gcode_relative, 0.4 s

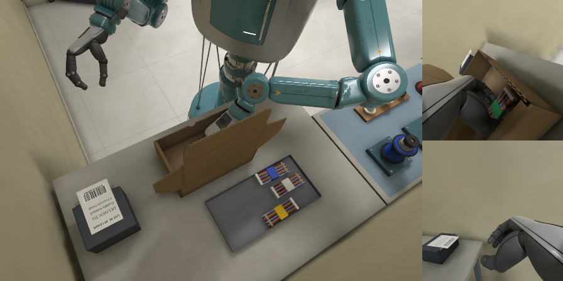R 574 -212 176, 53 51 -67, 76 -63 12, 28, tips 15 25 124, 21 68 125, 4 69 125. L 505 133 19, 12 19 -97, -85 53 0, 46, tips 15 -17 124, 21 -77 125, 4 -77 125. Base. Camera 849 235 742, -44 -16 -88, -47 88 7

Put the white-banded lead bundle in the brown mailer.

T1 G91 G1 X0.0 Y0.0 Z0.0 A0.0 B0.0 C0.0 S28.5
T2 G91 G1 X0.7 Y-0.4 Z29.6 A0.0 B0.0 C0.0 S46.2
